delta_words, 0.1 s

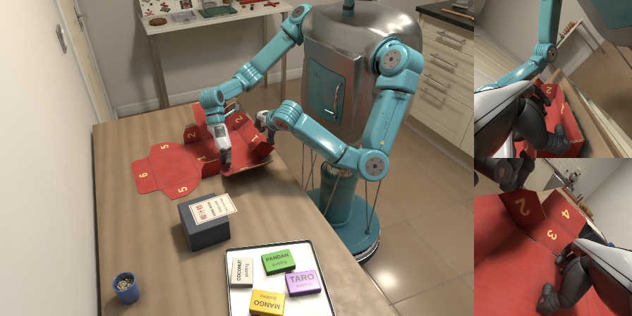R -84 770 953, -1 100 -1, 20 -1 -98, 28, tips 16 17 107, 16 76 107, 6 43 74. L 48 703 1002, -18 96 20, 40 26 -88, 28, tips 18 -17 107, 16 -77 107, 6 -43 74. Base. Camera 769, -4 62 78, 100 6 0

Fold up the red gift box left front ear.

R right 1 down 12 away 1 tipaway 0 open 2t501499501i499502502m500500501 L left 20 up 6 near 9 tipaway 0 close 1t495500500i500500500m500500501
